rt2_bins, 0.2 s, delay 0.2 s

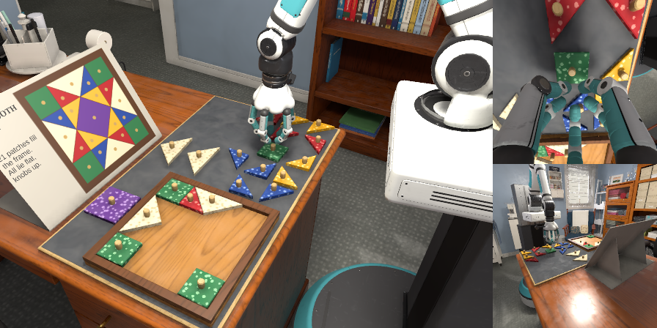R 438 -88 92, 0 1 -100, -39 92 1, 28, tips 0 -22 146, 21 -7 146, 13 18 147, -13 18 146, -21 -7 146. Base. Camera 241 770 704, 23 -74 -63, -95 -30 1

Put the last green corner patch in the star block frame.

0 128 126 125 128 128 128 210 128 128 128 128 128 128 128 128 128 128 128 128 128 128 128 128 128 128
